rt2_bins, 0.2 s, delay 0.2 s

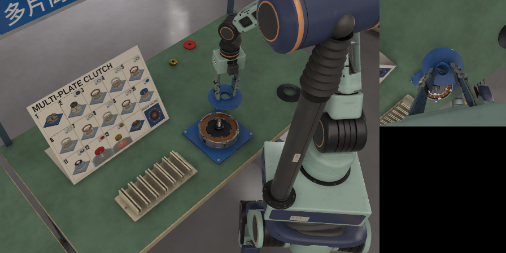R 372 278 118, 0 0 -100, 35 -94 0, 46. Base. Camera -616 339 1130, 63 4 -78, 7 -100 0

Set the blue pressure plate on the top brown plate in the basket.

0 99 133 130 128 128 128 192 128 128 128
